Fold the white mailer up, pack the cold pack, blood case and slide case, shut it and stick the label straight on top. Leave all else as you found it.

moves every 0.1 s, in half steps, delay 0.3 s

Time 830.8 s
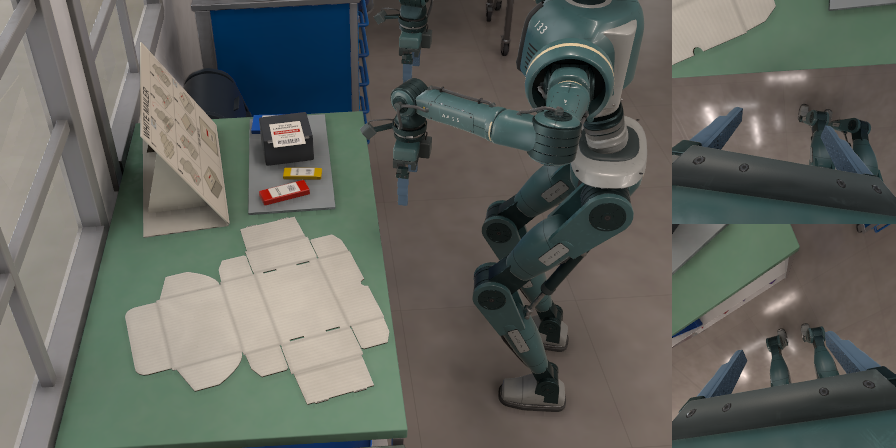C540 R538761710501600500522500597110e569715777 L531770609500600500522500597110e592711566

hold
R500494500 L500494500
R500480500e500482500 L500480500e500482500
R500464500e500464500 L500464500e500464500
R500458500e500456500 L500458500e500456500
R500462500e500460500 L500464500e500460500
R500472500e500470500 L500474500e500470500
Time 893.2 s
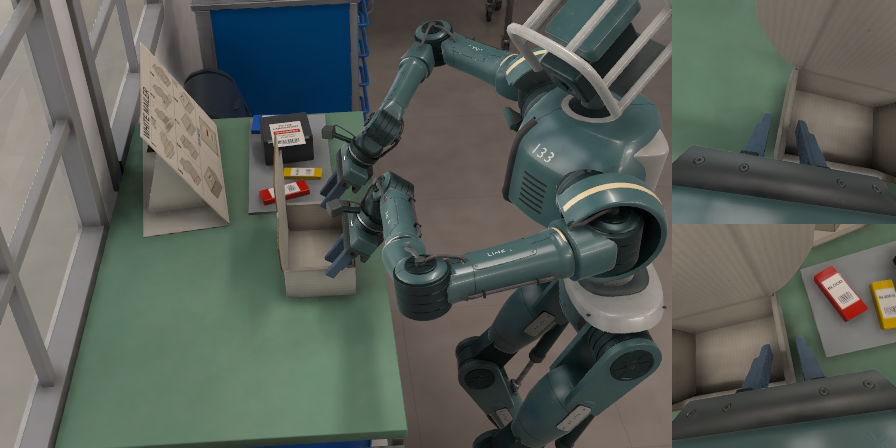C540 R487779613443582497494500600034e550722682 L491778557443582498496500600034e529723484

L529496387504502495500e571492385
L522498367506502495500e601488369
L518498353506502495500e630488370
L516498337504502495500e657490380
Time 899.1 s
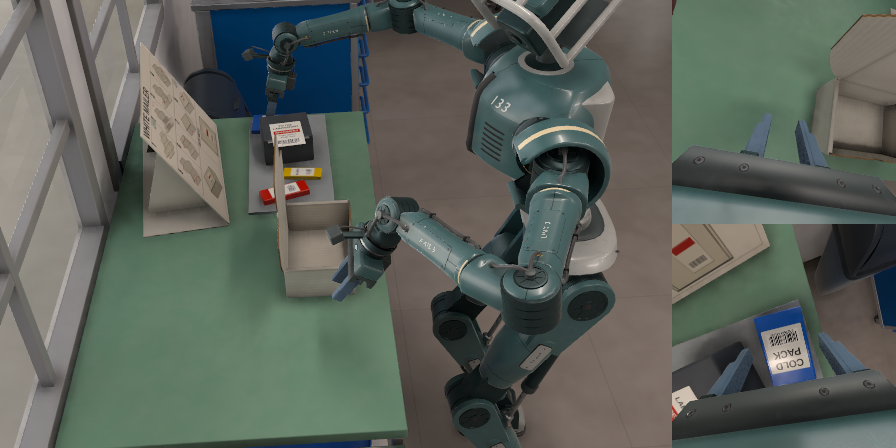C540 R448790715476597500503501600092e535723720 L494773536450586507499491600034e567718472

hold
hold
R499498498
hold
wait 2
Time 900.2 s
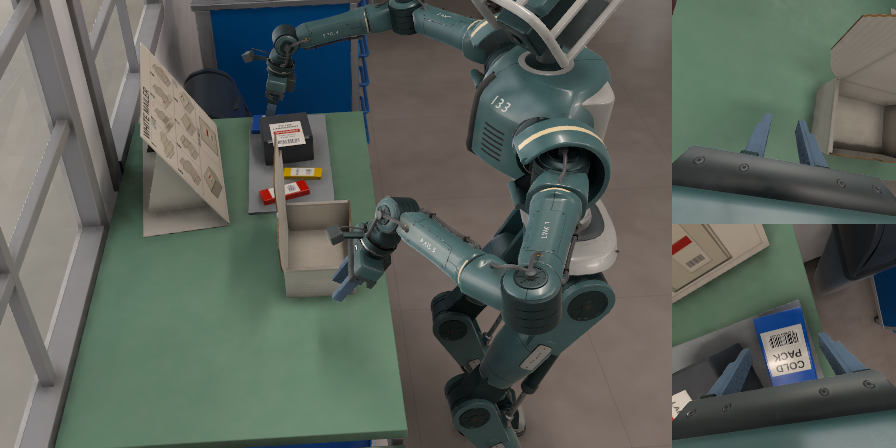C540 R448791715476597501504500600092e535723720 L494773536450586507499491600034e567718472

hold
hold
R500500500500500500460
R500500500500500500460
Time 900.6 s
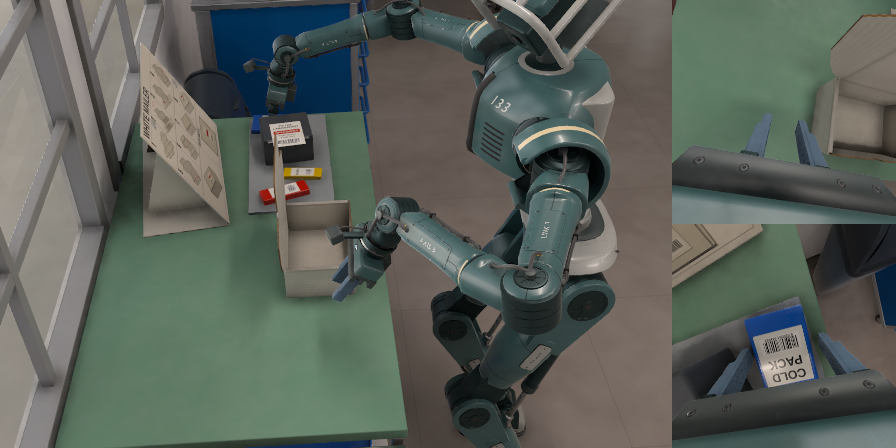C540 R448797715476597501504500600092e534726719 L494773536450586507499491600034e567718472

R500500500500500500460
R500500500500500500461
hold
hold
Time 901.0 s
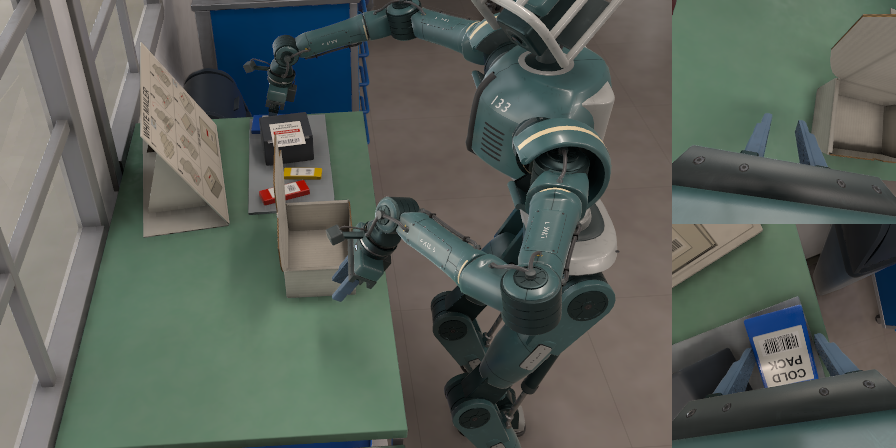C540 R448797715476597501504500600073e534726719 L494773536450586507499491600034e567718472

hold
hold
R501500502500500500497
hold
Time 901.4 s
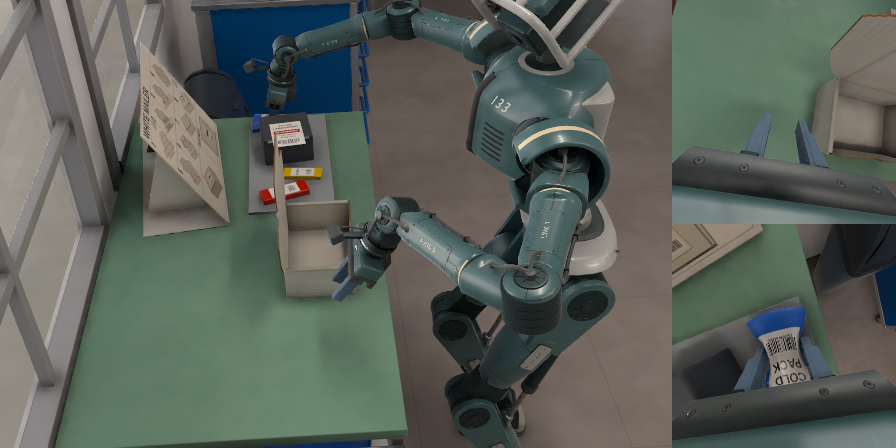C540 R448797715476597501504500600039e534726719 L494773536450586507499491600034e567718472

R500500500
hold
hold
R500496500500500500490
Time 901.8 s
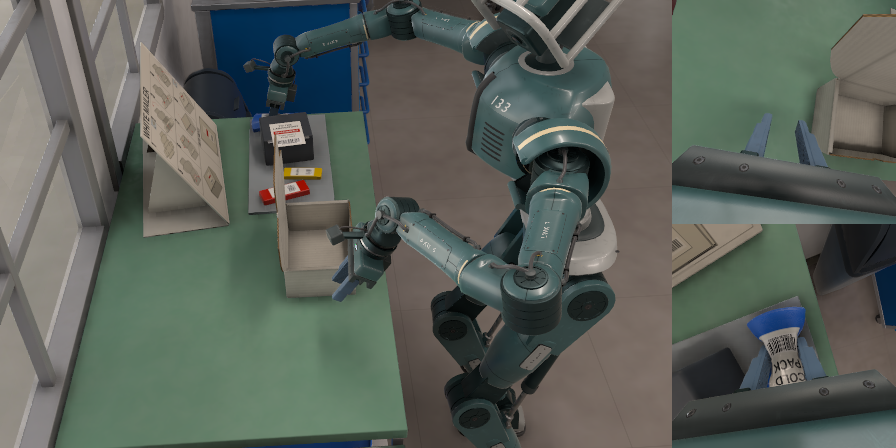C540 R448797715476597501504500600037e534726719 L494773536450586507499491600034e567718472

R500488500
R500470500
R500448500
R500420500
R502400499
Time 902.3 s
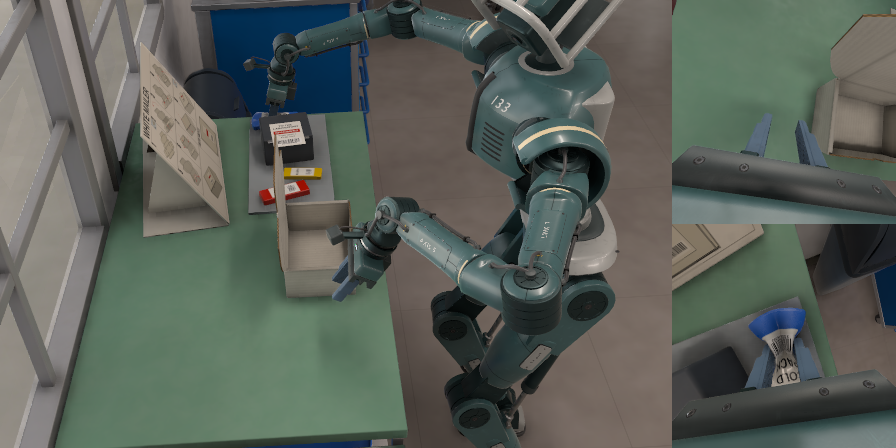C540 R448794715476597501504500600028e535725719 L494773536450586507499491600034e567718472

R503402498500506500500
R506416491500512500500
R516436468499520498500
R526454445497530500500
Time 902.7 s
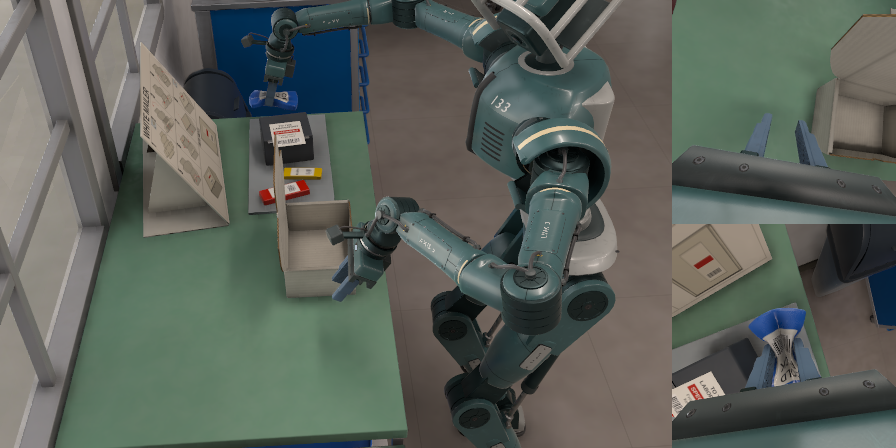C540 R448775715476597502506500600028e536718721 L494773536450586507499491600034e567718472

R532472430498534501500
R536484419498534501500
R538496408497534500500
R539500397497534500500e482490486
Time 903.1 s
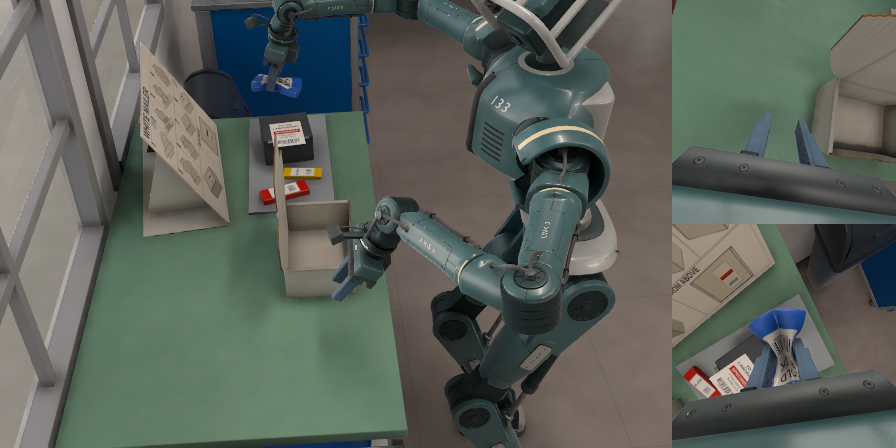C540 R453764704476597506526501597028e538714723 L494773536450586507499491600034e567718472

R541502383497534500500e473486478
R545502372498534501500
R548502365500534500500
R547502361497536500500
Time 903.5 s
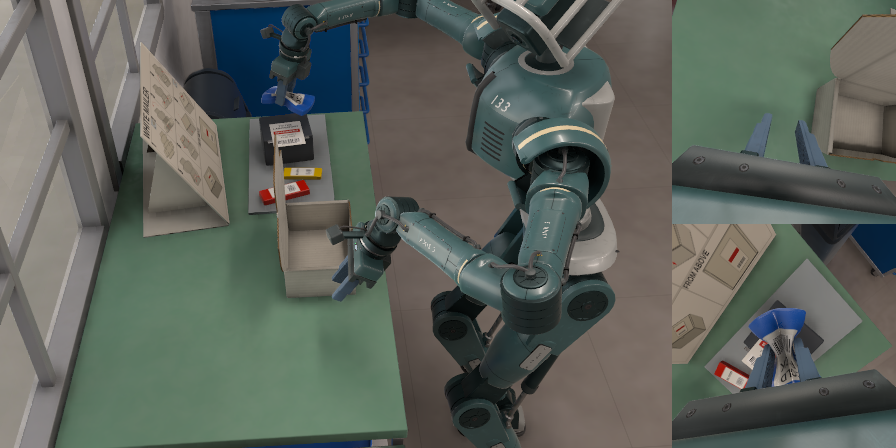C540 R462763681478597510550502587028e535712720 L494773536450586507499491600034e567718472

R545504358497536500500
R543504359497534500500
R538504365498534501500
R533506372498534501500
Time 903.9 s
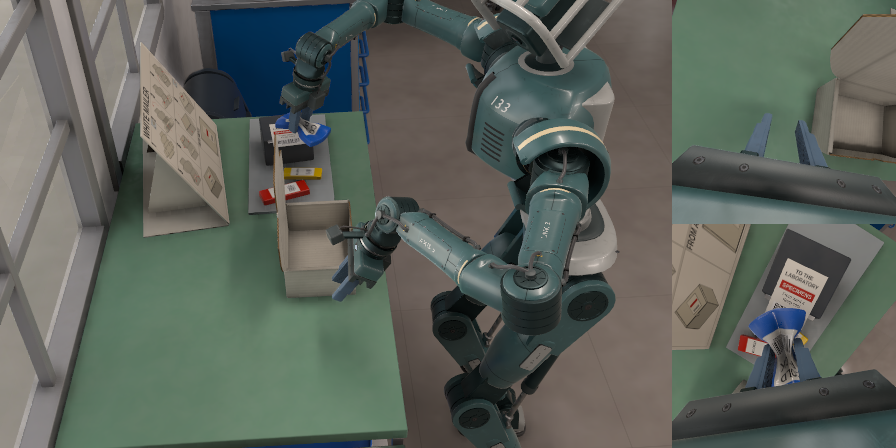C540 R471764655480597515568503573028e526711711 L494773536450586507499491600034e567718472

R527506381496534501500e457498394
R521506393496534501500e468498399
R513510405498534501500
R507516411498534501500
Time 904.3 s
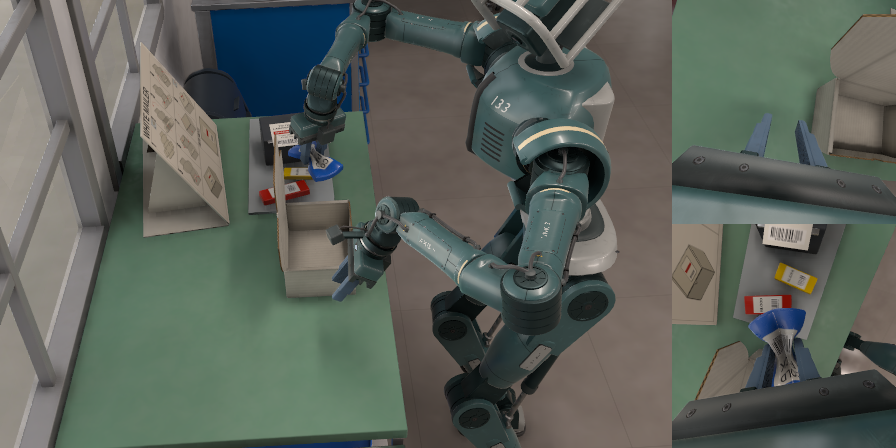C540 R480765622484597519586504550028e510711684 L494773536450586507499491600034e567718472

R506524415498534501500
R503530422498534501500
R503534438498532501500
R500540454500528503500
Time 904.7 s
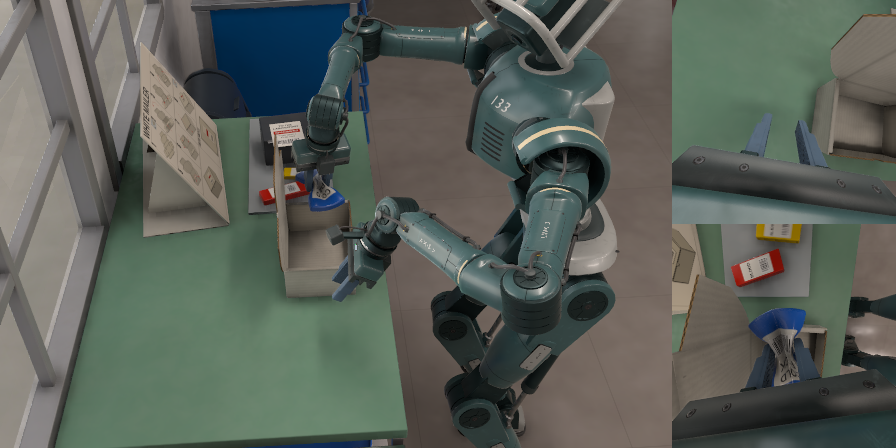C540 R483769601489597522596505526028e507713662 L494773536450586507499491600034e567718472

R501552469500516503500
R501564479498506501500
R502572486
R501572489
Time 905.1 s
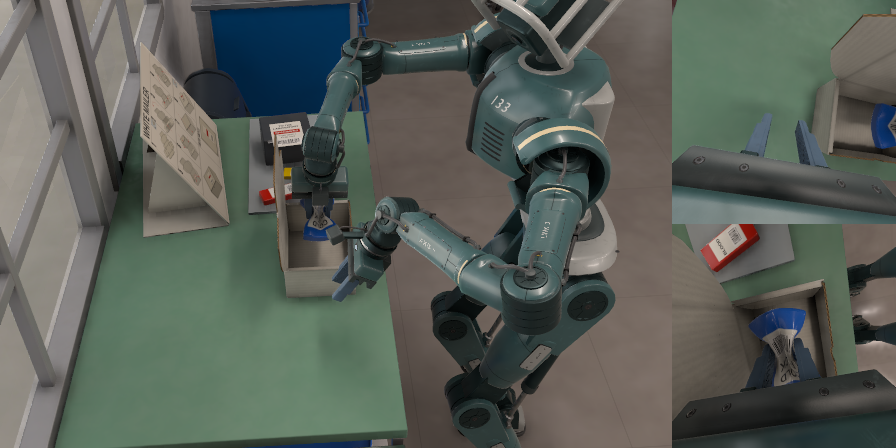C540 R483776591493597524600506507028e507717651 L494773536450586507499491600034e567718472

R501560492
R499544496
R500530500
R500520500500500500540
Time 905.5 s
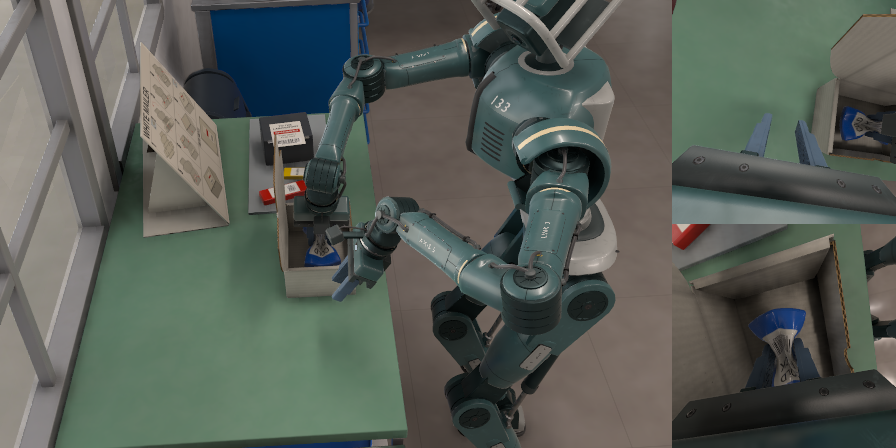C540 R484792588493597524600506506028e508725646 L494773536450586507499491600034e567718472

R500510500500500500540
R500504500500500500540
R500502500500500500538
hold
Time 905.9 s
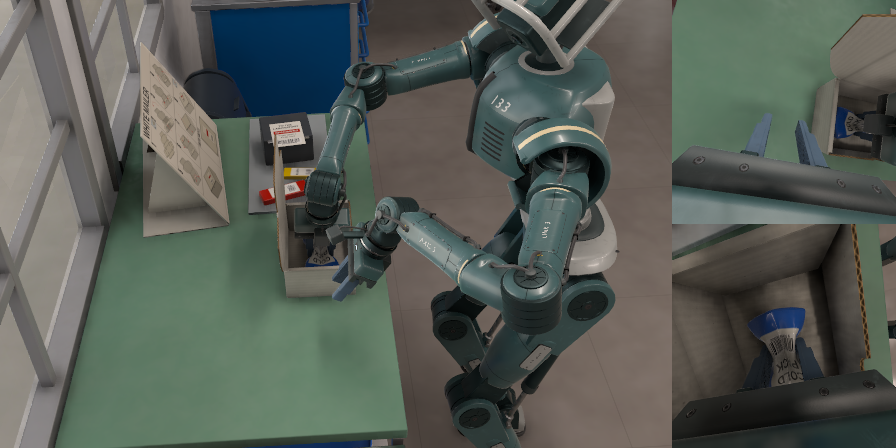C540 R483798588493597524600506506039e509729645 L494773536450586507499491600034e567718472

hold
hold
hold
hold
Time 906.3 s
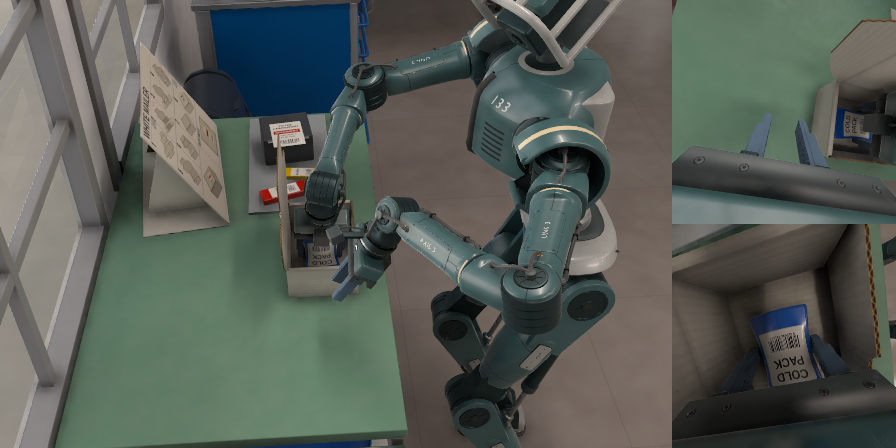C540 R483798588493597524600506506076e509729645 L494773536450586507499491600034e567718472

hold
R506464501
R508424501500498500500
R508412504500490500500
R508422514500478500500
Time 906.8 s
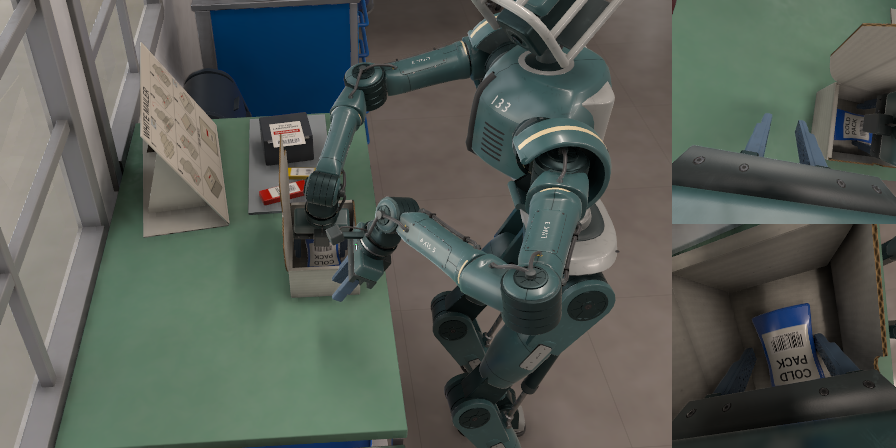C540 R484797588493597524600506506083e509729645 L494773536450586507499491600034e567718472

R514432547503452500500
R519444584504426499488
R512466611504416499500
R499488627506414498482
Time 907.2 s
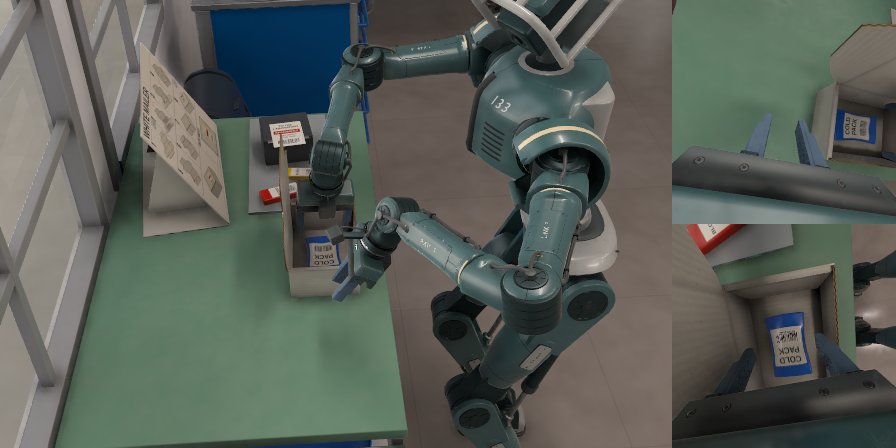C540 R486779590490597523598506519083e507720649 L494773535450586508499491600034e567718472

R482502627507412500500
R468510623506412501500
R452522618506414501500
R439534607506414501497
